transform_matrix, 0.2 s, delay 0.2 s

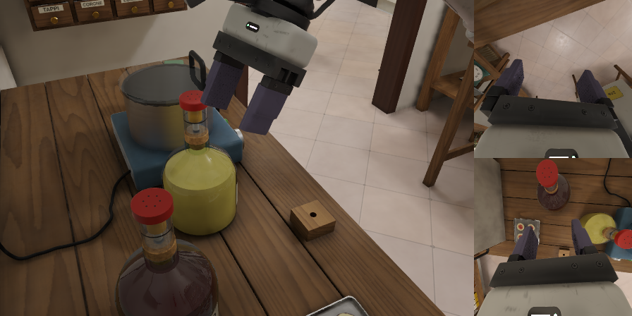R 622 -461 329, 51 -10 -86, -20 -98 0, 60. L 520 -3 347, -1 -4 -100, -79 -61 3, 94. Camera 918 -219 555, -61 -50 -61, -63 78 0
right matrix: 0.840 -0.197 0.506 0.622 -0.167 -0.980 -0.105 -0.461 0.517 0.003 -0.856 0.329; gripper: 0.060
left matrix: 0.610 -0.792 -0.005 0.520 -0.792 -0.609 -0.044 -0.003 0.031 0.031 -0.999 0.347; gripper: 0.094

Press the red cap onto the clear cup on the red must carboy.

right matrix: 0.842 -0.197 0.502 0.617 -0.167 -0.980 -0.105 -0.460 0.513 0.004 -0.858 0.330
left matrix: 0.610 -0.793 -0.005 0.520 -0.792 -0.609 -0.043 -0.003 0.031 0.030 -0.999 0.348
